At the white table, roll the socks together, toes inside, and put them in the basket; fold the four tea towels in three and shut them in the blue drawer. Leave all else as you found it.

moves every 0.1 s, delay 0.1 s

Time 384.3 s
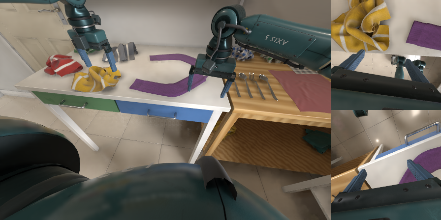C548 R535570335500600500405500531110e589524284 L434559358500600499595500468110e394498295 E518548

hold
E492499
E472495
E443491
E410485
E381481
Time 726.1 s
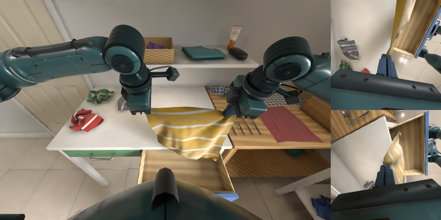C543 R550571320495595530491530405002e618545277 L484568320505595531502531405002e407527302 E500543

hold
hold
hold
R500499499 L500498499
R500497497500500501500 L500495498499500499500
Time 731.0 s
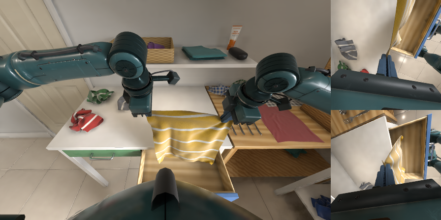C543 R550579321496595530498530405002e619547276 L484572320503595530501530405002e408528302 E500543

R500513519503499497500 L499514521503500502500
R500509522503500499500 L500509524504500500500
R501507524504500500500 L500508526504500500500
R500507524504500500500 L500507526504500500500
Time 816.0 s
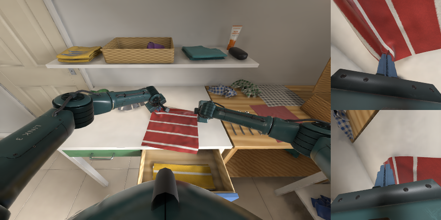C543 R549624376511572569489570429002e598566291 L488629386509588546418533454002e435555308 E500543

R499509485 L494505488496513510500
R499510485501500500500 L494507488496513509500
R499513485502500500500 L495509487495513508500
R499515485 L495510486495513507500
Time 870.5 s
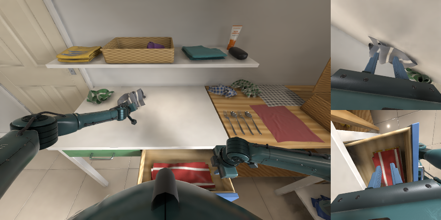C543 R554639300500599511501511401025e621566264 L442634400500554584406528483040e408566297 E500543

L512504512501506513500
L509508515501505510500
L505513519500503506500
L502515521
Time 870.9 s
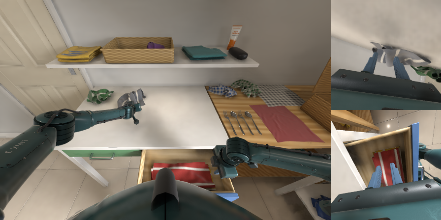C543 R554639300500599511501511401025e621566264 L447637406498553585401511491043e418566301 E500543

L501514517
L500507511
L500502505
hold
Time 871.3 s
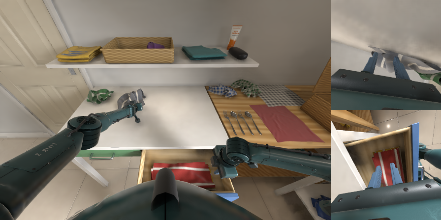C543 R554639300500599511501511401025e621566264 L447641412498553584401510491043e436572302 E500543

hold
hold
L500501500500500499496
L500502500501500499485
L500502500
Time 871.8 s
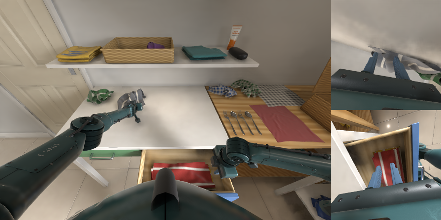C543 R554639300500599511501511401025e621566264 L447641412498554584401510491039e438573302 E500543

L500502500500499500500
L499501500500499500500
hold
hold
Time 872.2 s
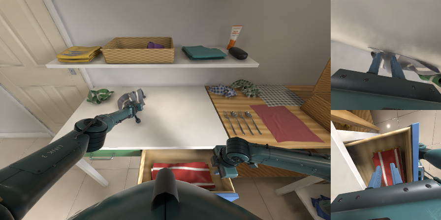C543 R554639300500599511501511401025e621566264 L447642412498553585401511490028e440574301 E500543

L500500500500500500490
L500500500500500500490
L500500500500500500490
hold
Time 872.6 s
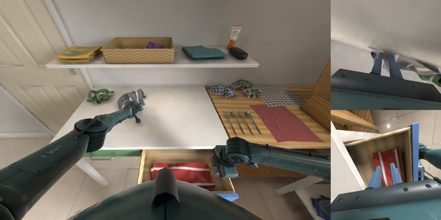C543 R554639300500599511501511401025e621566264 L447642412498553585401511490018e440574301 E500543

hold
hold
L500500500500500500493
hold
hold
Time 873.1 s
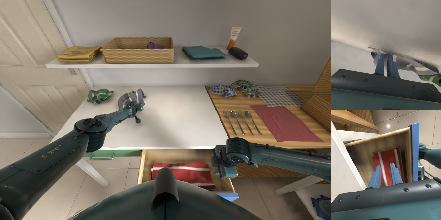C543 R554639300500599511501511401025e621566264 L447642412498553585401511490005e440574301 E500543

hold
L500500500500500500495
hold
hold
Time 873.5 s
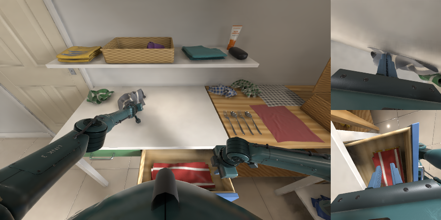C543 R554639300500599511501511401025e621566264 L447642412498553585401511490002e440574301 E500543

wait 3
R500496500 L501498497499500500500
R501493501500500502500 L502493491498500499500
R503488503500500503500 L503486484496500498500e452471507
R504484504500500504500 L505483477495500498500
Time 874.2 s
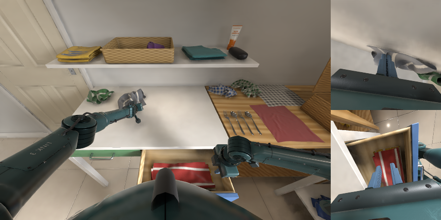C543 R554637301498599511501511401025e621565264 L448640410498554584401511490002e432571302 E500543

R505481506500500506500 L507480473493500497500
R505480508499500507500 L509476470491499496500
R504481510499500509503 L510472469490499495500
R504483512499499510500 L512471469490499494500
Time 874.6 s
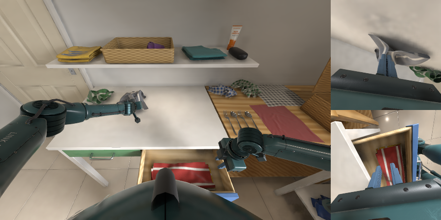C543 R556629304489599510500510400025e625559260 L451630398500562578402515488002e415558303 E500543

R504484513498499511500 L513469470489499493500
R503485513498499511500 L513469471489499492500
R503485514498500511500 L513469471489499492500
R503484514499500511500 L514469470489499492500
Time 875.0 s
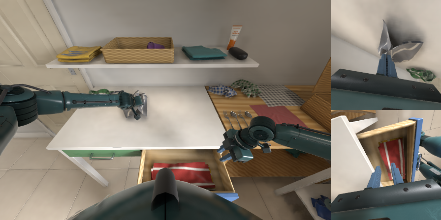C543 R557622309474596507500507400028e627554257 L456618386506573568404523483002e405545301 E500543

R503484514499500511500e502496495 L514469471489499492500e488474493
R504485513499499511500e502493497 L514469471489499492500e489475493
R503485513498499512503 L513469472489499492500
R503484514499500512500 L513468472489499492500
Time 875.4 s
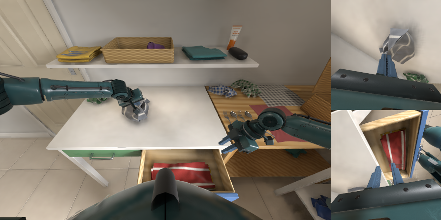C543 R559616315458591505500505400028e628552255 L461604373513581557407530478002e399535298 E500543

R502486515499500511500 L514466476489498492500
R501489516499499511500 L515462481489498492500
R500491516499499512500 L516460485489498493500
R500491516499500512500 L516459486489499493500
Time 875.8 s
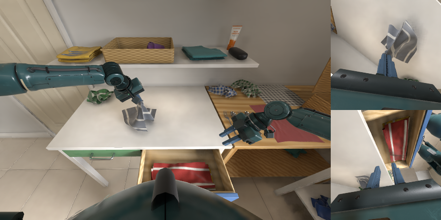C543 R559610321444583503500503400031e628551255 L467589364521587545412536471002e396528295 E500543

R500491516499500512503 L515460486490499493500e503483498
R500491516499499512500 L515460486490498492500e503484498
R499491516498499512500 L515460487490498492500e505487500
R499491516498500511500 L515460486489498493500e506487500
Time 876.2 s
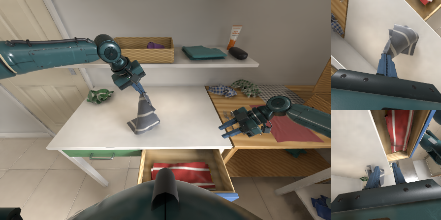C543 R559606328430571501500502400034e627554258 L473572358529590532416540463002e397521294 E500543

R499492517499500512500 L514460486489498493500e507488501
R500492517499500512500 L515459486489498493500e508487501
R497494517499499513500 L515460487489498493500e510487502
R493497519500500514500 L514459488488498493500e512486502
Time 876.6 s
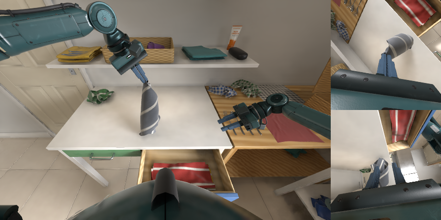C543 R559603335419558499501499400034e624558263 L479556352537591519422542454002e400516295 E500543

R490500520500500515500 L513460490488498494500e515488504
R490500519500500514500 L512462491488498495500e515490504
R492500516500500512500 L510468492490499495500e513491503
R494500511500501508500 L507477494493499496500
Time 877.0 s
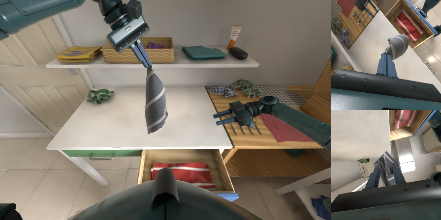C543 R555602343408540498501499400034e618564270 L484539348545589504427539444002e405510296 E500543

R496500506500501505500 L504488497
hold
L500499500499500500500
R500500500
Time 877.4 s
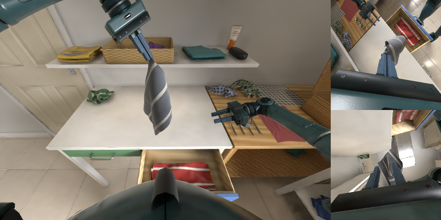C543 R554602345406534499501499400034e615567273 L486535347547588501428539442002e408508296 E500543

hold
hold
hold
hold
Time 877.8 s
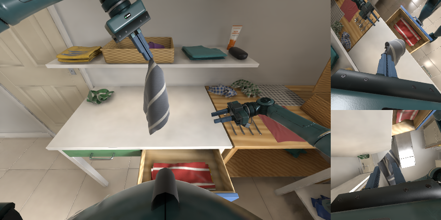C543 R554602345406534499501499400034e615567273 L486534347547588500428538442002e408508297 E500543

hold
hold
hold
hold
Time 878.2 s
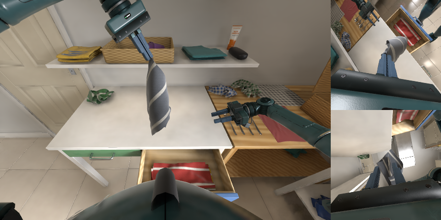C543 R554602345406534499501499400034e615567273 L486535347547588500428538442002e408508297 E500543

hold
hold
hold
hold
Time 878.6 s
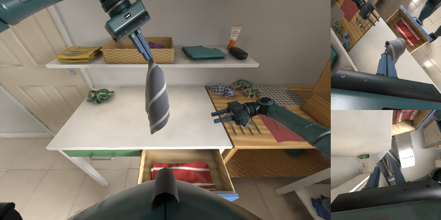C543 R554602345406534499501499400034e615567273 L486535347547588500428538442002e408508297 E500543

hold
hold
hold
hold
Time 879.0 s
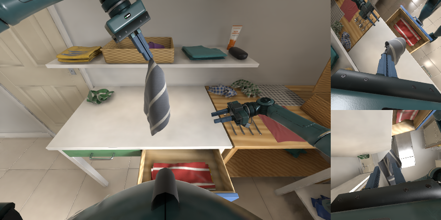C543 R554602345406534499501499400034e615567273 L486535347547588500428538442002e408508297 E500543

hold
hold
hold
hold
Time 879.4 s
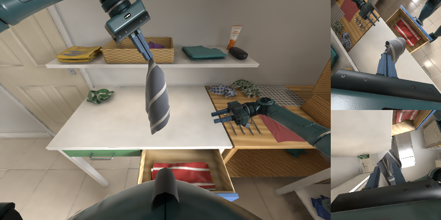C543 R554602345406534499501499400034e615567273 L486535347547588500428538442002e408508297 E500543

hold
hold
hold
hold
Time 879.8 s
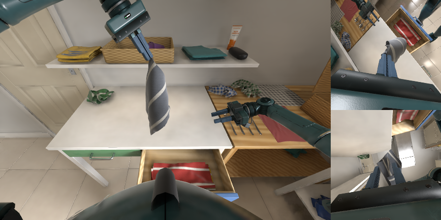C543 R554602345406534499501499400034e615567273 L486535347547588500428538442002e408508297 E500543

hold
hold
hold
hold
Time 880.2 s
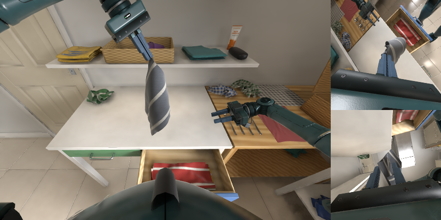C543 R554602345406534499501499400034e615567273 L486535347547588500428538442002e408508297 E500543

hold
hold
hold
R498500500500500501500 L501499500500499500500
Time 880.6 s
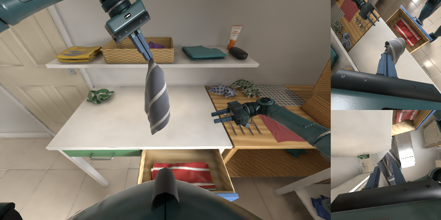C543 R554602345406534499501499400034e615567273 L486535347547588500428538442002e408508297 E500543

R495501499498502502503 L501498501500497500500
R491502498496504505500 L502496502500495500500
R487502497495505507500 L503494503500493500500
R485503496495505509500e497514492 L504493503500493500500
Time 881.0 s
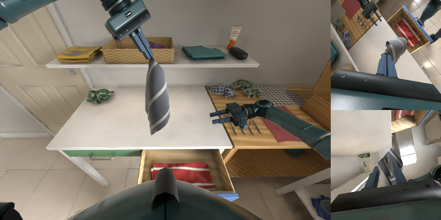C543 R551602345405530501497495400037e615568272 L486533348547588502431538439002e408508296 E500543

R484503496494506509500e496518490 L504493503500492500500
R483503496493506509500e495520488 L504493503500492499500
R483502496494506509500e494520488 L504492503500492499500
R483503496494506510500e493520488 L504492504500492500500
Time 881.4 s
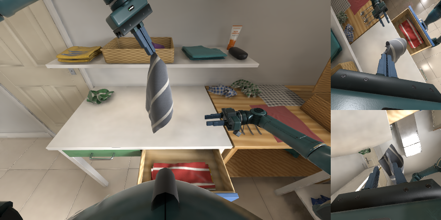C543 R545604343402518507490486402037e614575268 L488530349547588508438538431002e409505296 E500543

R484503496494507510503e492521487 L504492504500492500500
R483503496494506509500e491522486 L505493503500492500500
R483503496494506509500e489522486 L504492503500492500500
R483503496494506510500e488522486 L504493503500492500500
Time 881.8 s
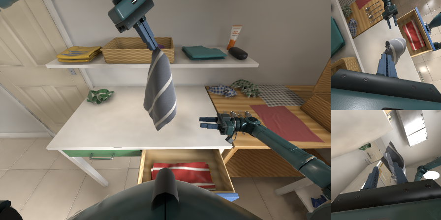C543 R538605341401505515484475404040e610584262 L490527350545588513447538425002e411503295 E500543

R484503496494506509500e486521485 L504492504501492500500
R483503496493506509500e485522484 L504493504500492500500
R483503496493507509500e483522484 L503492504500492500500
R483504496494507510500e481522483 L504493503500492500500
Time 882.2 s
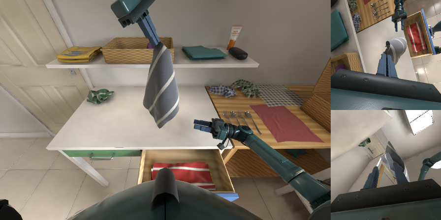C543 R531606340403494524480464409040e605593256 L491524352543588518456538419002e414500295 E500543

R483503496494506510500e479520483 L504492503500492500500
R483503496494506509500e480518484 L504493503500491500500
R483503496494506509503e481517484 L503492504500491500500
R484503496494506509500e481515485 L504492503500492500500
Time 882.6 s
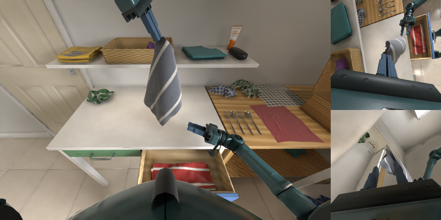C543 R524607338407483534477453415040e597602249 L493521353541588523466538414002e416497294 E500543

R485502496494505508500e480514485 L504493503500493499500
R489501498496504506500e482511488 L503495502500495499500
R493501499498503504500e486508491 L501497501500497500500
R497501499e493504495
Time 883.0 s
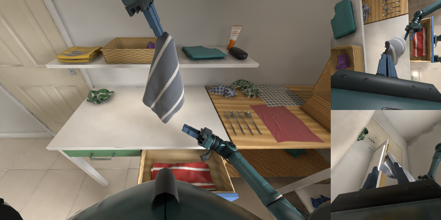C543 R518608337412477542477445420043e589607243 L494519354539588527474538411002e419495293 E500543

Re498502498
hold
hold
hold
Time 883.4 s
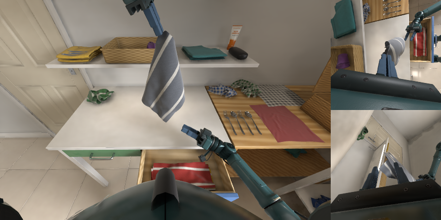C543 R518608337413476542477444420043e587608242 L494518355538588527474538411002e419494293 E500543

hold
hold
hold
hold
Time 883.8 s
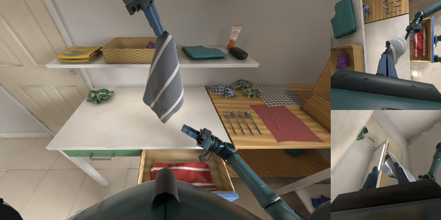C543 R518608337413476542477444420043e587608242 L494518354538588527474538411002e419494293 E500543

hold
hold
hold
hold
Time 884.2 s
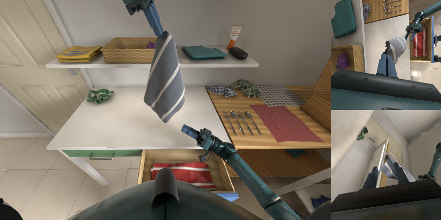C543 R518608337413476542477444420043e587608242 L494518354538588527474538411002e419494293 E500543

hold
hold
hold
hold
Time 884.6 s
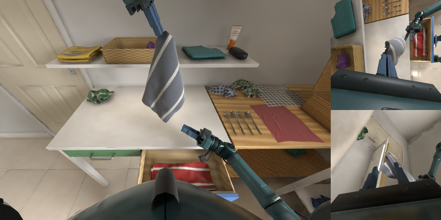C543 R518608337413476542477444420043e587608242 L494518354538588527474538411002e419494293 E500543

hold
hold
R498500501501500500500
R496499502504500500497
R492498503508499499500
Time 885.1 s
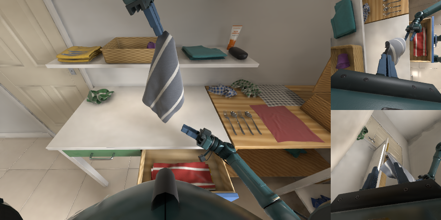C543 R517608337413475542477445420043e587608242 L494518354538588527474538411002e419494293 E500543

R489498504511499499500
R487497504513499499500
R487497505513499499500
R486497505513498499500
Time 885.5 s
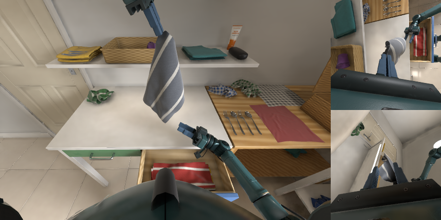C543 R513607338412470536477459412040e581610246 L494518354538588527474538411002e419494293 E500543

R485497505511499499500
R484495506506499499500
R484494506502500499497
R483494506
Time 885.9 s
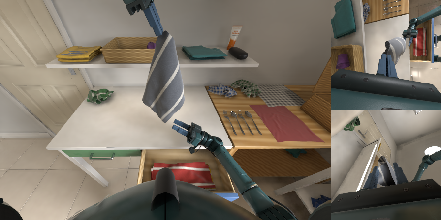C543 R506605341411467531479471407038e575611252 L494518354538588527474538411002e419494293 E500543

R483494506
R484494506e494498508
R486495505e496498508
R490496503
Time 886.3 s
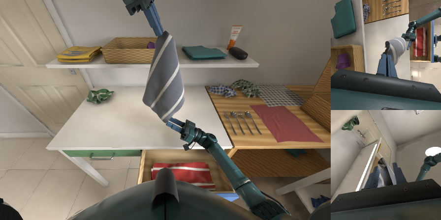C543 R499603343411467531478471407037e572611255 L494518354538588527474538411002e419495293 E500543

R493497502
hold
hold
hold
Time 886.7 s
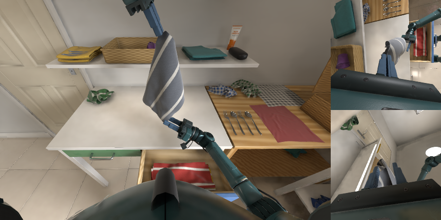C543 R497602344411467531478471407037e571611256 L494518354538588527474538411002e419495293 E500543

R500500500500500500495
hold
hold
hold
R501500501500500500487
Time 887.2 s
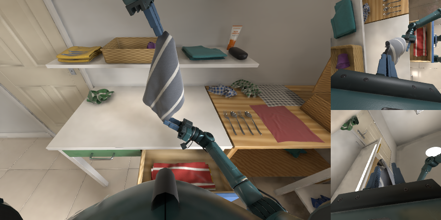C543 R497602344411467531478471407032e571611256 L494518354538588527474538411002e419495293 E500543

hold
R501501500500500500485
hold
R500501500500500500490
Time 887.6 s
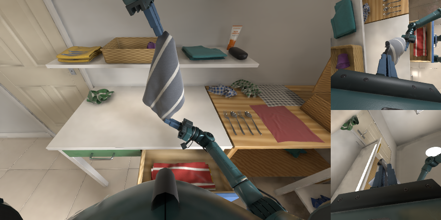C543 R497602344411467531478471407006e571611256 L494518354538588527474538411002e419495293 E500543

hold
hold
hold
hold
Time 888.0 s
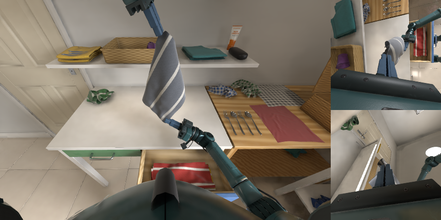C543 R497602344411467531478471407002e571611256 L494518354538588527474538411002e419495293 E500543

hold
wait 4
R503498500501500498500 L499502500500499499500
R506496500502499495500 L497505500499499498500
R510494500503499490500 L494510500498499497500
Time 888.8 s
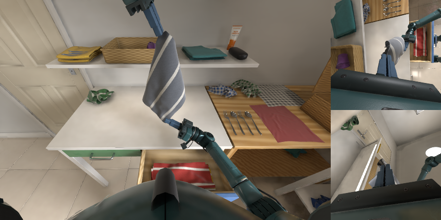C543 R498602344411468531478472407002e571610256 L494519354539588527475538411002e418495293 E500543

R514492501503499485500 L492513499496498497500
R517490501504498483500 L490515499496498496500
R518489501504498482500 L490516499496498496500
R519489501505498482500 L489517499496497495500
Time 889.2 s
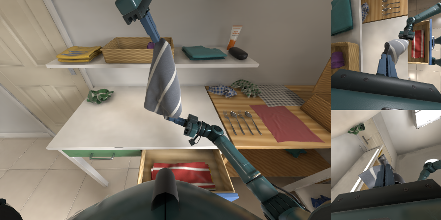C543 R503599344405484528475481405002e582606259 L491524354542587524478536409002e413498293 E500543

R519489501505498482500 L489517499496497495500e484510498
R518489501504498482500e534472513 L489517499496498495500e484510497
R517488501504498481500 L489518499495498496500
R517485501503497482500 L490521499495498495500
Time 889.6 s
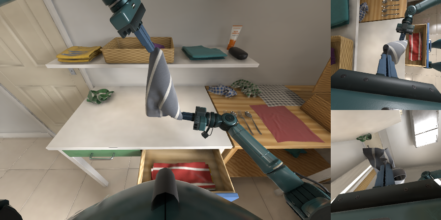C543 R510594345404508525474493404002e597596263 L487531354547586521484532407002e407503293 E500543

R516482501501496482500 L490523498495498493500
R515479501499496482500 L489526499494498492500
R514477500499496482500 L488528499494498492500
R514476500498496482500 L489530499494498492500e482521496
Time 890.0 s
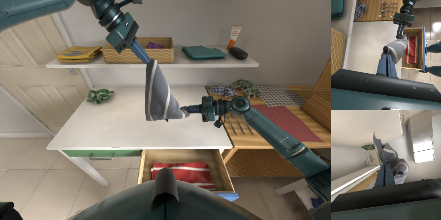C543 R517587345408532521478502402002e607583270 L482540353554582516489526404002e399510292 E500543

R513476500498496482500 L489529499494498491500e483520495
R513476500498495483500 L489529499494499491500
R513476500498495483500 L490529499494499492500
R513475501498496482500 L490529499494499492500
